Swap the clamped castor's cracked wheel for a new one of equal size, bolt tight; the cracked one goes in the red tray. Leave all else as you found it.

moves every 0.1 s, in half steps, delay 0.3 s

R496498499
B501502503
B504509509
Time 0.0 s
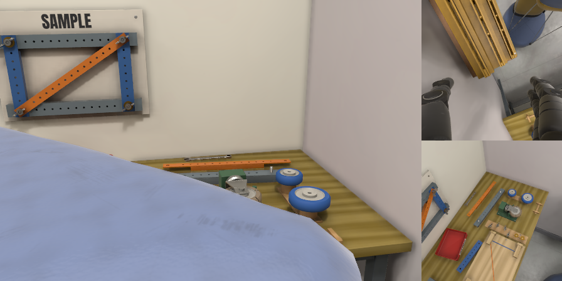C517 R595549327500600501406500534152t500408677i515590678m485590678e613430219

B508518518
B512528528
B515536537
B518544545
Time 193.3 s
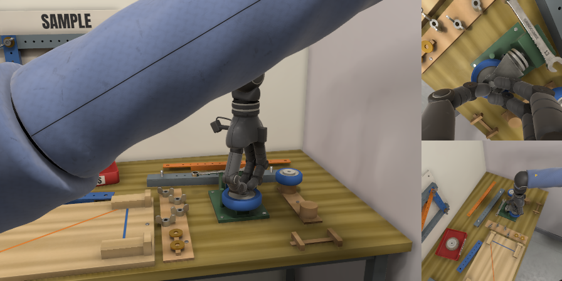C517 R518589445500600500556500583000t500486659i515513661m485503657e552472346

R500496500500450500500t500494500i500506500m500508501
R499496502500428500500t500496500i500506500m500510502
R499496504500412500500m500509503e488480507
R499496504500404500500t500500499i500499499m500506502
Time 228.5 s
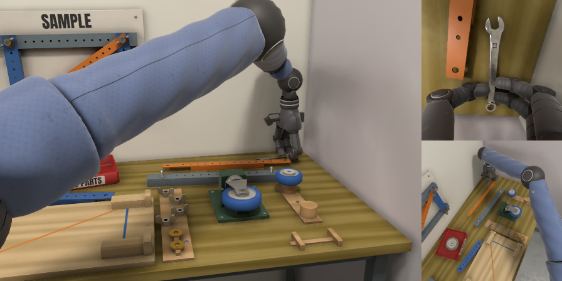C517 R562606542504600509476492597005t500486657i515514660m485513660e519500429

R497496495
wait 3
Rt500508495i500492496m500493497
R499496496t500501500i500499500m500499500
Rt500499500i500501500m500501500
Rt500498500i500503500m500503500
Rt500497499i500504499m500504499
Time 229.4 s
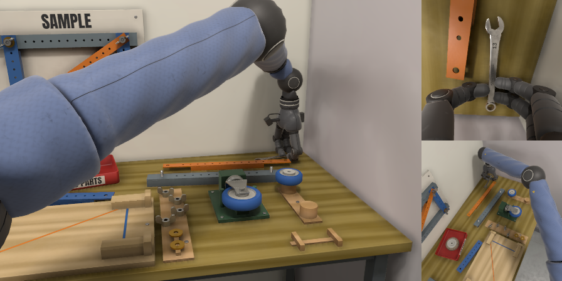C517 R562606542504600509476492597006t500485658i515514660m485513660e519500429

Rt500495500i500505500m500505500
Rt500494501i500505500m500504500
Rt500495501i500503500
Rt500496502
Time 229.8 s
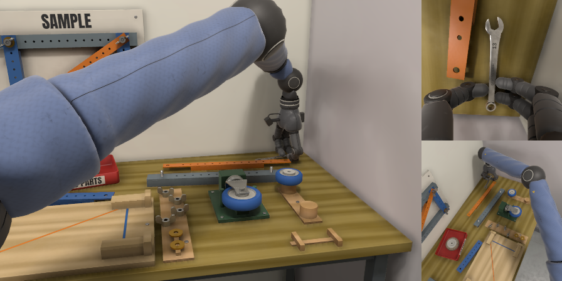C517 R562606542504600509476492597012t500482657i515517660m485517660e519500429

Rt500497502
hold
hold
R497486495t500493501i500504500m500505499
R498472493t500483502i500513501m500513500
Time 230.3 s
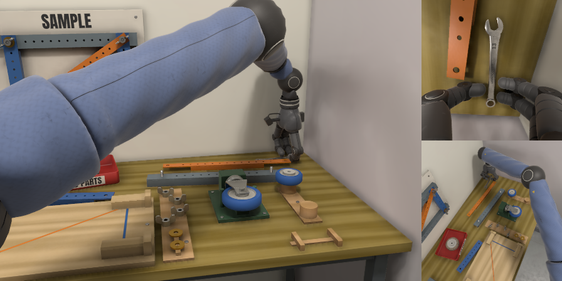C517 R562606542504600509476492597021t500477658i515521660m485520660e519500429

R497460489500496500500t500482506i500520511m500521511
R494456486500490500500t500482515i500524518m500524518
R492460485502484501500t500478516i500521514m500521514
R493466483501478502500t500477510i500521507m500521507
R493474483499472502500t500484504i500516502m500516502
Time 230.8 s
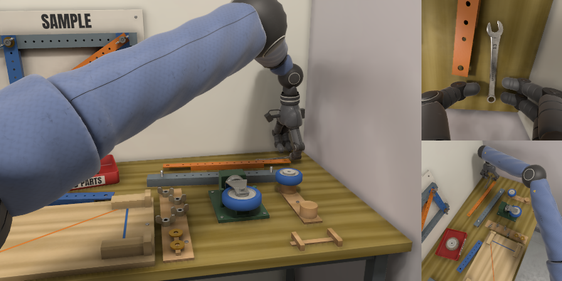C517 R562602541504600509475492597046t500463661i515532663m485532663e519497428

R491480489500468500500
R490486491500466500500
R490490491500464500500
R492492491500464500500
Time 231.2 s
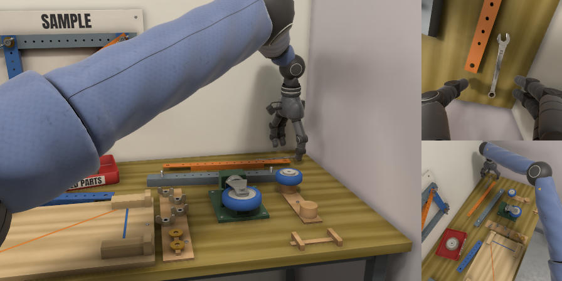C517 R560595538501599510460491591099t500437677i515559678m485559678e521492423

R492492493502464501500
R491492495502464501500
R493494496502464501500
R493494496502464499500
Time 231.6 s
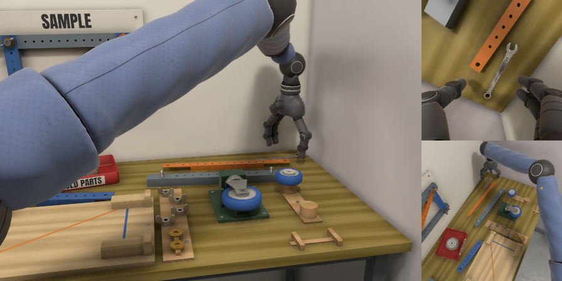C517 R559594537499599510438491578105t500435677i515563678m485563678e521489422

R495494496502464499500
R495494496502464501500
R494496498502464501500
R494496498502464499500
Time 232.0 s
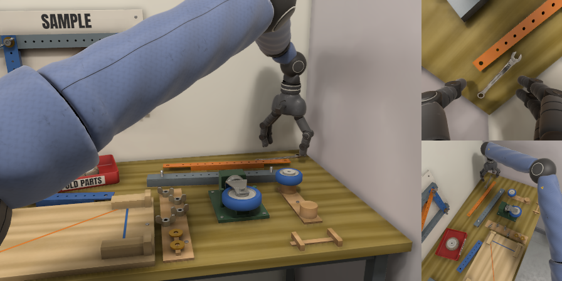C517 R557593537497599511419491558105t500435677i515563678m485563678e521486420

R494494500504464499500
R494494498504464501500
R496496499504464501500
R496496501504464501500
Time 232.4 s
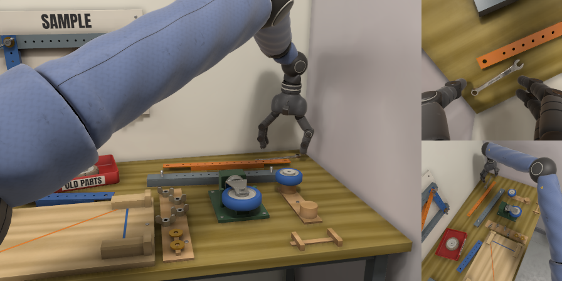C517 R556593537494599511406490533105t500435677i515563678m485563678e520484420

R496496501504464501500
R496496499504466501500
R496498499504466501500
R496498499503470503500
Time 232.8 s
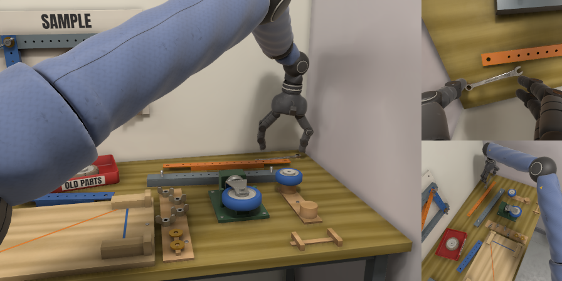C517 R555593538490599512401489506105t500435677i515563678m485563678e519483421

R496498501501476502500
R498500499502482501500
R498500499502486501500
R499500498502492501500
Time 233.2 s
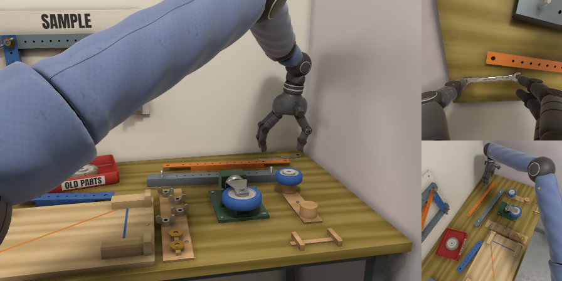C517 R555593538486598511403488481105t500435677i515563678m485563678e518483422

R498500499500496500500
R500500500
hold
hold
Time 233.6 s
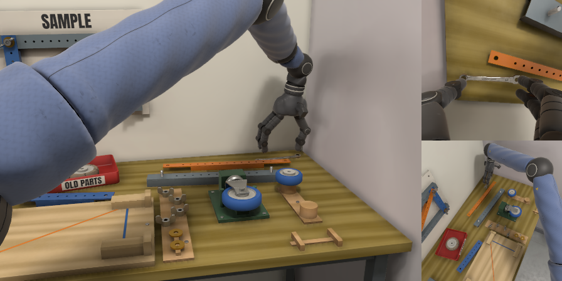C517 R555594539484598510405488470105t500435677i515563678m485563678e517483423

hold
hold
R497502495
R497508497
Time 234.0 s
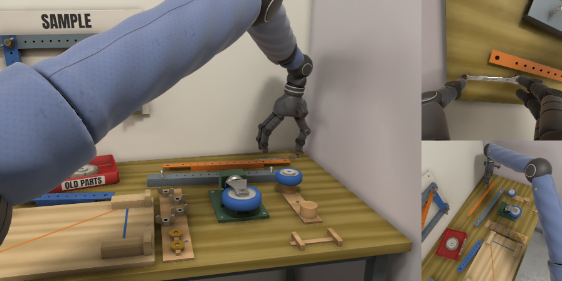C517 R555595539484598509405488470105t500435677i515563678m485563678e516484424

R497510497502500501500
R497508497
R497506495
R495504496
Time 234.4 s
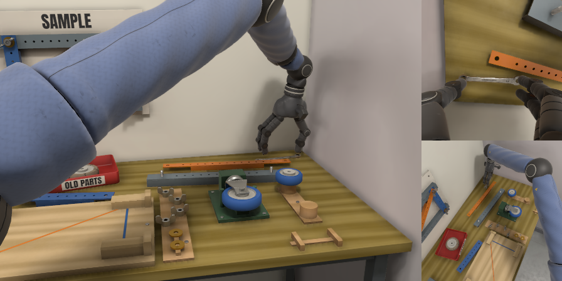C517 R555596539484598509405488470105t500435677i515563678m485563678e516485424

R490504497500500500500
R487504496
R481504494
R477502493499502502500
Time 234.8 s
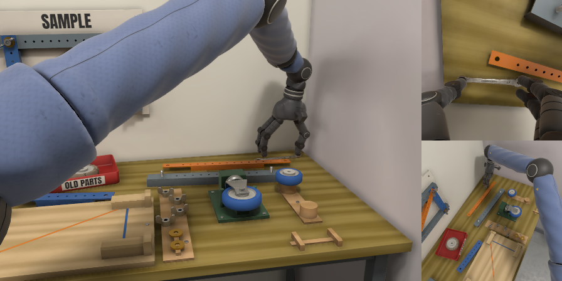C517 R554597539485598510405488470106t500435677i515563678m485563678e517485423

R469502493499504504500t500502500
R462502493499504504500
R456502493499504504500
R456502495499504504500t500503500
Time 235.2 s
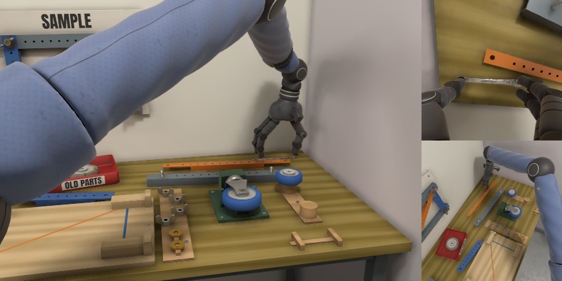C517 R551598539486598511405490470107t500434676i515563678m485563678e518483422

R460502494499504504500
R469502493499504504500t500502501
R481502494t500502501
hold
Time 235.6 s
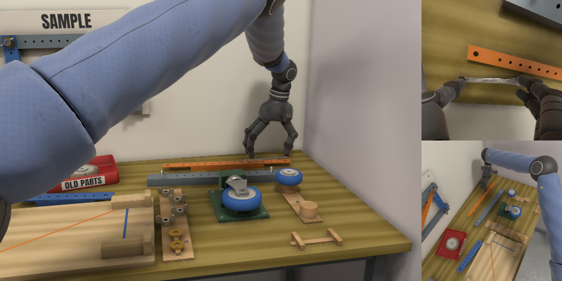C517 R543598538487598512404490474107t500434676i515563678m485563678e518480420

hold
Rt500503501
hold
hold
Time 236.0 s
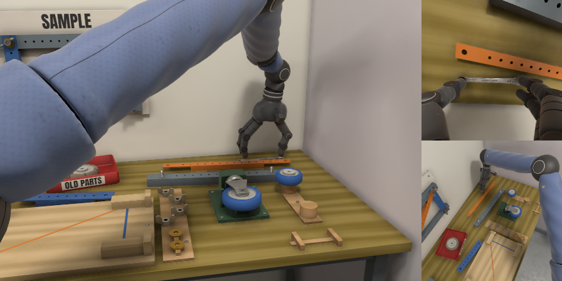C517 R539598538487598512404490475107t500434676i515563678m485563678e519479418

R490502497499504504500
R482502499499508504500
R472502502499512504500
R465502504499514504500
R457502504501516504500
R446502504501516504500
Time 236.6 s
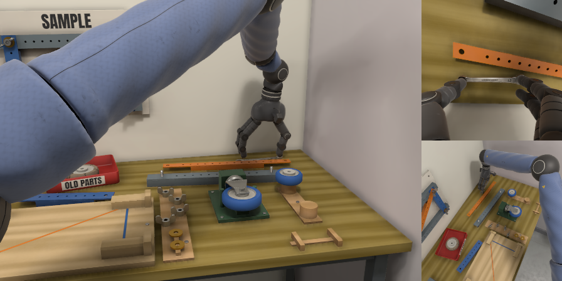C517 R538598538487598512403490478106t500435677i515563678m485563678e519479418

R441500503499512504500t500501500
R437500502499508504500t500501500
R435502501t500500499
R435500501t500499500
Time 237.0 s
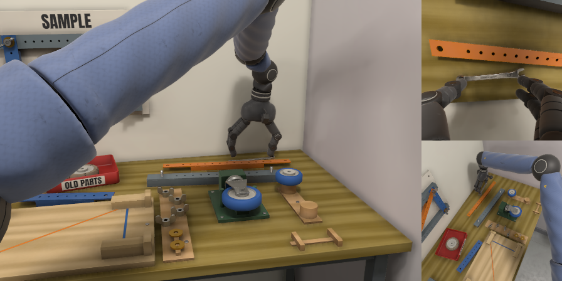C517 R529598539488598514401490489105t500436677i515563678m485563678e519479418

R435500501
R435500501499498504500
R437500500499496502500t500501500
R444502499499494502500t500502500
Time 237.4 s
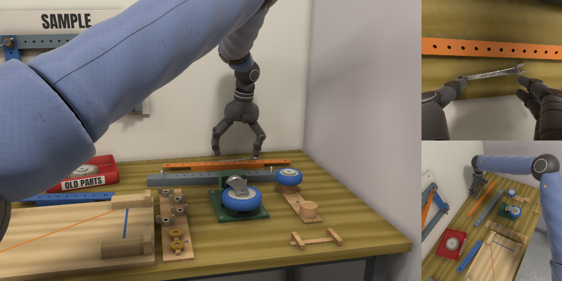C517 R516598540489598514401489493106t500435676i515563678m485563678e517477418

R452500500499494504500
R463500499499494504500
R471500499t500502501
R476500497501496502500t500503501
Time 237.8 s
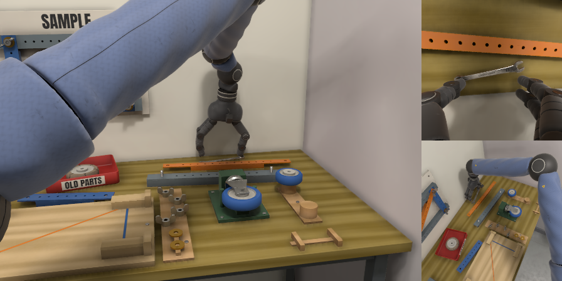C517 R503598541489598514401490491107t500434676i515563678m485563678e514476420

R482500497
R487500496499498504500
hold
R497502497
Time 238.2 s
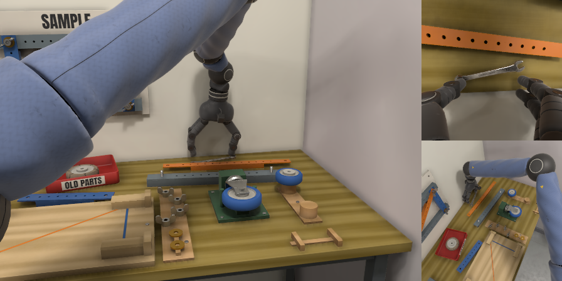C517 R497598541488598513401490488106t500435677i515563678m485563678e512475421

hold
hold
Rt500501500
hold
R499500498
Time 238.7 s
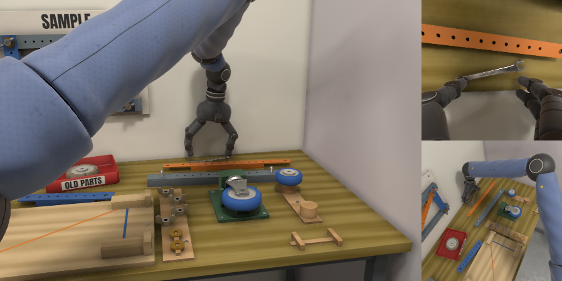C517 R495598541488598513401489487105t500435677i515563678m485563678e512475422

R499492496
R500482494
R499470489
R498460485500498500500t500499500
R496456472499498498500
R493454456497500497500
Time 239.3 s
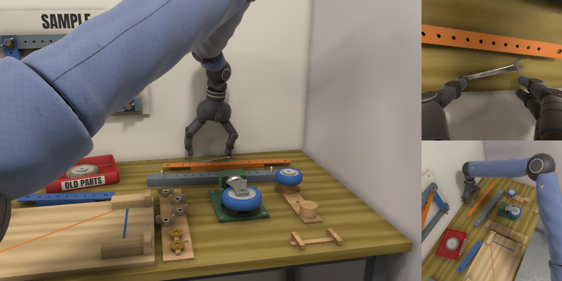C517 R495597541487598513402489487105t500436677i515563678m485563678e512474421

R490452438495500494500
R491450428494498494500
R487446421492496493500
R487446421492498493500
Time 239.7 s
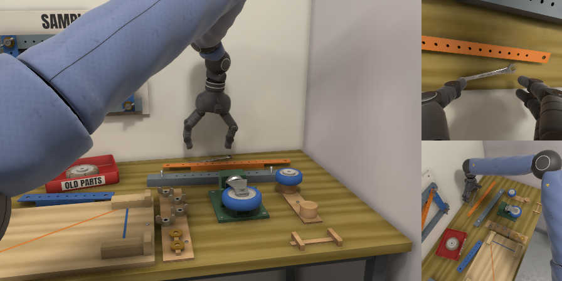C517 R495589536488599512402489486105t500436677i515563678m485563678e513468415

R485444418492498491500
R489446419492498491500
R487450425492498493500
R489456434492498493500
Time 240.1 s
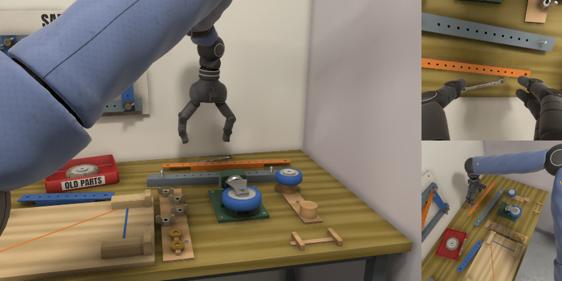C517 R493578520492599508401493485106t500435677i515563678m485563678e516459405

R492462445494498494500
R493468456495498496500
R494476465495500496500
R496482474
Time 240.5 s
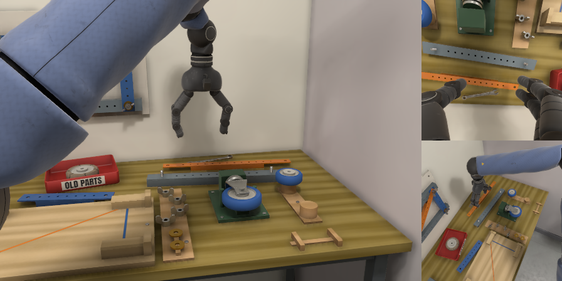C517 R491568504498600504401498484106t500435677i515563678m485563678e516450394

R496490484496500499500
hold
hold
hold
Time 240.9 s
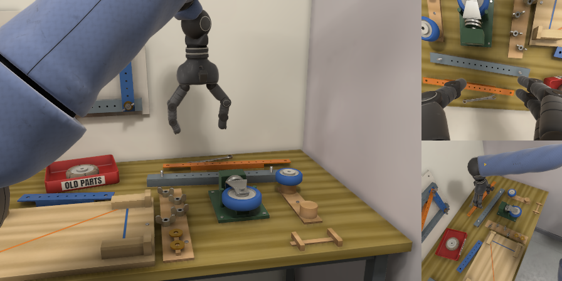C517 R490563496500600502401500483106t500435677i515563678m485563678e515446389

hold
Rt500498500i500502500m500501500
R499496498t500491502i500508502m500508502
Rt500482502i500517502m500517502
Rt500479500i500518501m500518501
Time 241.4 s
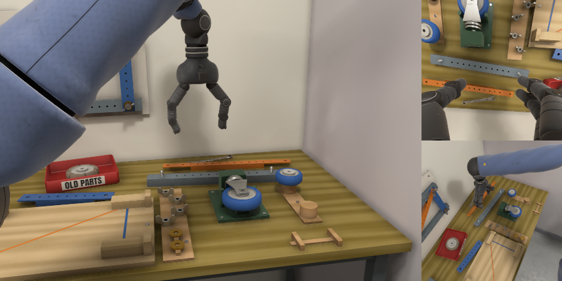C517 R490563496500600500401500483106t500435677i515563678m485563678e515446389

Rt500482498i500518499m500518499
hold
Ri500506499m500506499
hold
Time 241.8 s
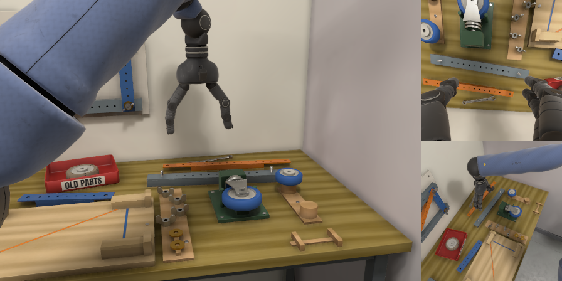C517 R490563496500600500401500483144t500415678i515582680m485582680e515446389

hold
hold
hold
hold
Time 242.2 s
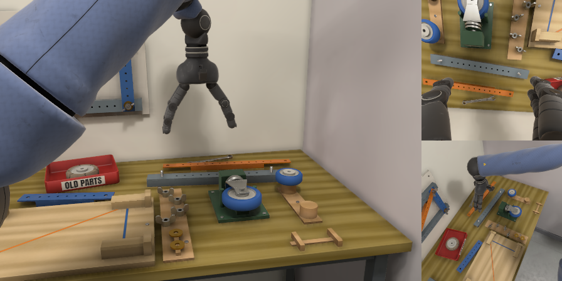C517 R490563496500600500401500483152t500408677i515590678m485590678e515446389

hold
hold
hold
hold
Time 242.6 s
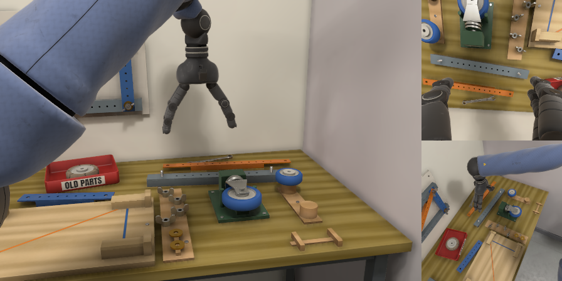C517 R490563496500600500401500483152t500408676i515590678m485590678e515446389

hold
hold
hold
hold
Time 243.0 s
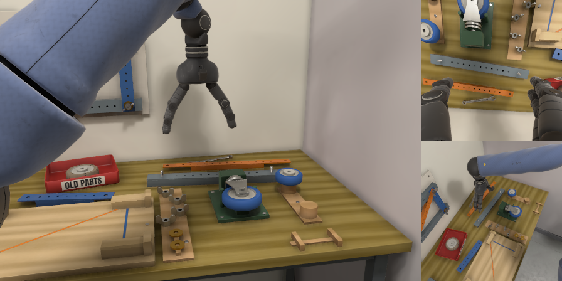C517 R490563496500600500401500483152t500408676i515590678m485590678e515446389

done
